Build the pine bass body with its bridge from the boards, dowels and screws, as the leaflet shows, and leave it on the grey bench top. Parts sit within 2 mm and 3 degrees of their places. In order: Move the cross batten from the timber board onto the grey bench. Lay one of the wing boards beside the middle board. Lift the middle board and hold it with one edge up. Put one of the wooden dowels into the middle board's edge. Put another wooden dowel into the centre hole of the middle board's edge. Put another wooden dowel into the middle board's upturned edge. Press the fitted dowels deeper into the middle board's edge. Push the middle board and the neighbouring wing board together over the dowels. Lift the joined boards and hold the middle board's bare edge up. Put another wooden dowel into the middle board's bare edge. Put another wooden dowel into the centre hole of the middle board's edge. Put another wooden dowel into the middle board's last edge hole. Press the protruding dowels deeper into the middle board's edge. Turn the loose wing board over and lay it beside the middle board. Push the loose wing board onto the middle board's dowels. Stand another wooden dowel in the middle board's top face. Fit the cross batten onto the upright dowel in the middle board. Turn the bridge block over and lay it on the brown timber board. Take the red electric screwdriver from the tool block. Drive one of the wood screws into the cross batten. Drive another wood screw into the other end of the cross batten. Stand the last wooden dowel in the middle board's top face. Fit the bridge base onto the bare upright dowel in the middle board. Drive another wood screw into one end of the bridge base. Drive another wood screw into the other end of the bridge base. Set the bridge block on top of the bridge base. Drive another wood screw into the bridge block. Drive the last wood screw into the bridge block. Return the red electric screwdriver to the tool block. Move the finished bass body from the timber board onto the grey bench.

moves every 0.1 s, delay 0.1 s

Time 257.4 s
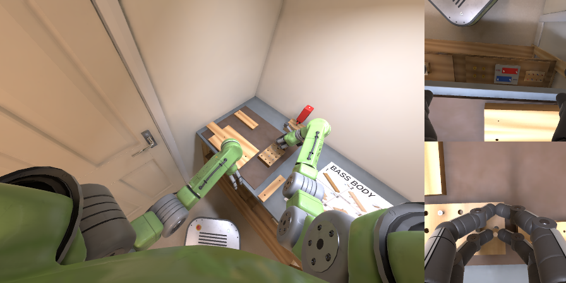C556 R598678368476592530578500563000t518495647i518507646m482510647r482490647e574622282 L516682320500600500434500575126t519587638i518413639m482413638r482587638e464625264

R459500489t500502498i500497498
R451500486
R448499485
R448500486
R448501487
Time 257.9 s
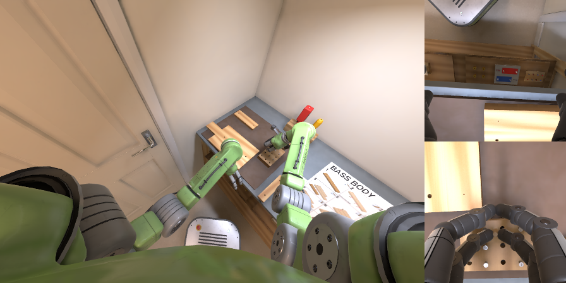C556 R577678362476592530577499563000t518494646i518507646m482510647r482490647e562628272 L516682320500600500434500575126t519587638i518413639m482413638r482587638e464625264

R450503487
R456506487
R463509488
R473510491
R482509494
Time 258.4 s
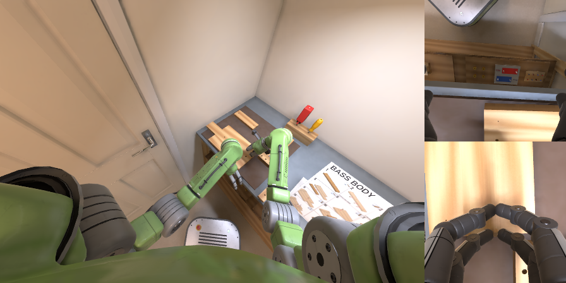C556 R553680355476592530577500563000t518494646i518507646m482510647r482490647e553632261 L516683320500600500434500575126t519587638i518413639m482413638r482587638e464625264

R491505497
R497501499
hold
hold
hold
hold
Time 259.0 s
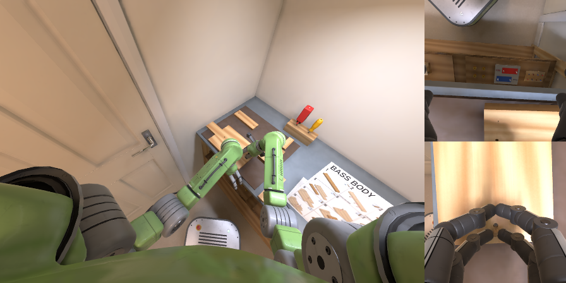C556 R548683354475592530577500564000t518494646i518507646m482510647r482490647e552633259 L516682320500600500434500575126t519587638i518413639m482413638r482587638e464625264

hold
R500499499
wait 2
R498501501
R496503503
R496504502
R498505500
hold
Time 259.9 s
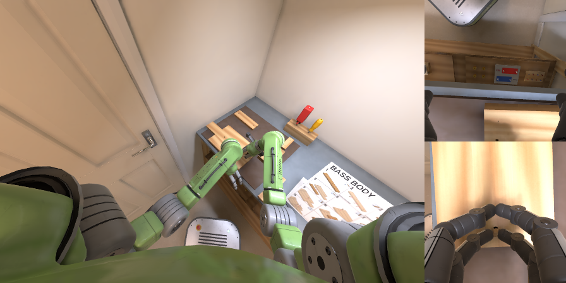C556 R548684355475592530577500564000t518494646i518507646m482510647r482490647e552633260 L516682320500600500434500575126t519587638i518413639m482413638r482587638e464625264

hold
hold
R500501499
R499502499
R499503499
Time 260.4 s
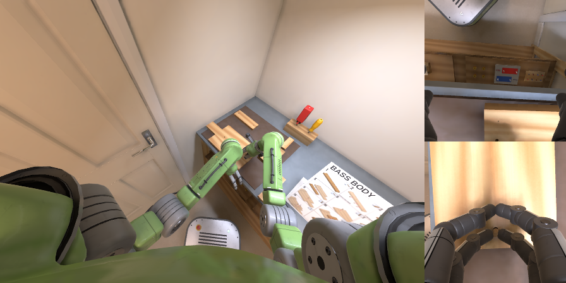C556 R548685355475592530577500564000t518494646i518507646m482510647r482490647e552633260 L516682320500600500434500575126t519587638i518413639m482413638r482587638e464625264

R499504499
R500504499
R500504499i500496499
hold
hold
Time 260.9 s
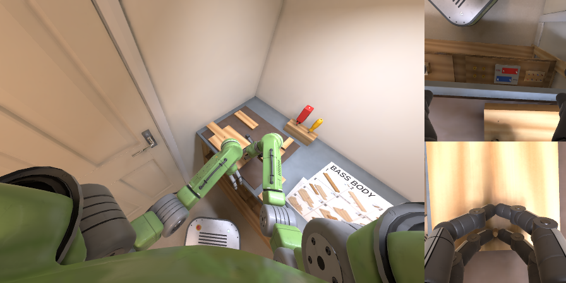C556 R548687355475592530577500564000t518494646i518507646m482510647r482490647e552633260 L516682320500600500434500575126t519587638i518413639m482413638r482587638e464625264

hold
Rt500502500i500497499m500495498r500505498 Lt500495503i500507504m500504503r500495503
R499498499t500498500i500501500m500499499r500501499 Lt500489507i500512507m500509506r500489507
R499497499t500493501i500506501m500503500r500497500 Lt500488507i500513507m500511507r500488507
R499495500t500492500i500507500m500505500r500495500 Lt500490505i500512505m500511506r500489506
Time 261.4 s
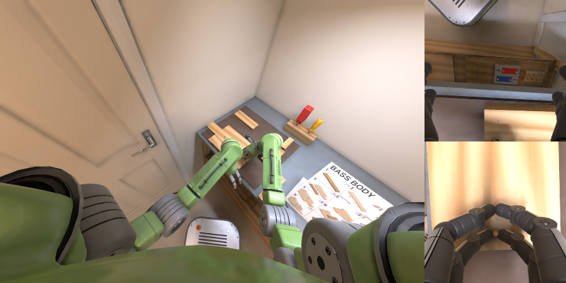C556 R548687355475592530577500564000t518493646i518508646m482510647r482490647e552633260 L516683320500600500434500575126t519580643i518420643m482418642r482581642e464625264

R499492500r500495500 Lt500492502i500511502m500511503r500489503
R499488499r500497500 Li500511501m500511502r500490502
R500481499r500499500 Lt500496500i500512500m500511501r500488500
R500477498 Lt500496500i500511500m500512500r500489500
R499484499 Lt500494500i500511500m500512500r500489500
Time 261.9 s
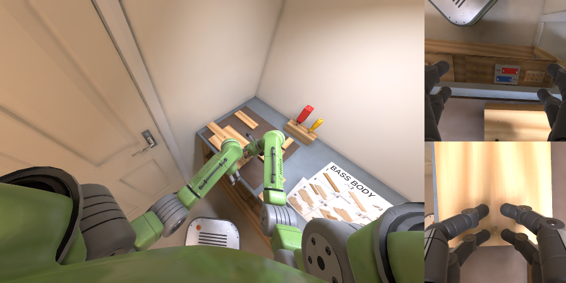C556 R548681355475592530577500564012t518486646i518514646m482515647r482485647e552632260 L516682320500600500434500575114t519569646i518439647m482435647r482563647e464625264

Re500503501 Lt500490500i500511500m500511500r500489500
Lt500490500i500511500m500512500r500489500
Lt500490500i500511500m500512500r500489500
R500499499 Lt500491500i500511500m500512500r500489500
Lt500491500i500512500m500512500r500488500 B501500493
